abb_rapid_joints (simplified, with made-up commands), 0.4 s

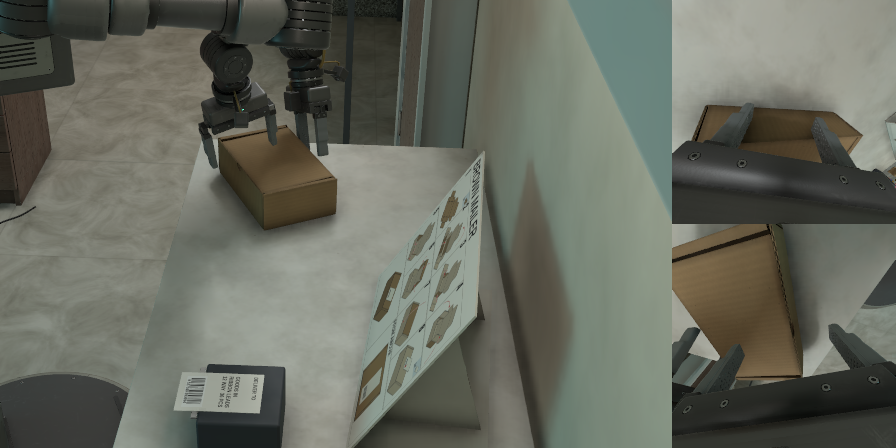R joints 82 11 -110 109 -64 -26 91, 442 -44 110, 18 15 -97, -98 -4 -18, 110. L joints 79 -1 -118 52 -44 19 -26, 598 -11 67, -2 -34 -94, 4 -94 34, 76. Torso joints 825. Base. Camera -102 -1604 1010, 36 76 -54, 91 -41 3
T_ROB_R: MoveAbsJ [81.6,11.0,-110.0,108.9,-64.0,-25.7,91.1], v10, fine, tool0;
T_ROB_R: g_MoveTo 109.9;
T_ROB_L: MoveAbsJ [79.0,-1.5,-118.3,52.2,-43.9,18.8,-25.6], v10, fine, tool0;
T_ROB_L: g_MoveTo 75.8;
Set_torso [824.8];
Set_base [0.0,0.0,0.0];

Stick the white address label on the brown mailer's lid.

T_ROB_R: MoveAbsJ [83.3,22.7,-109.9,116.6,-58.8,-25.3,84.6], v150, fine, tool0;
T_ROB_R: g_MoveTo 69.9;
T_ROB_L: MoveAbsJ [79.0,-1.8,-118.3,52.0,-44.0,18.7,-25.5], v10, fine, tool0;
Set_base [0.1,0.0,0.0];
